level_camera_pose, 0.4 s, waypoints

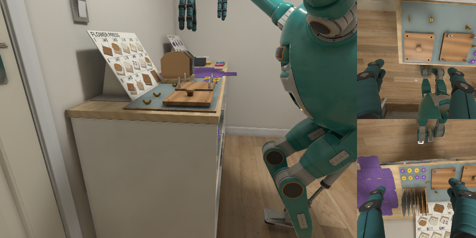R 212 -104 1122, 0 100 0, -23 0 -97, 126, tips 0 -75 146, 12 74 147, -12 74 147. L 39 -45 746, 0 100 0, 23 0 97, 126, tips 0 75 145, 12 -74 147, -12 -74 147. Base. Camera 1016, -1 34 94, 100 4 0
R553474530500600500477500403126t500500500i500500500m500500500 L510489437500600500523500597126t500500500i500500500m500500500 B500500500

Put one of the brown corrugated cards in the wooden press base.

L510489436 B551545500
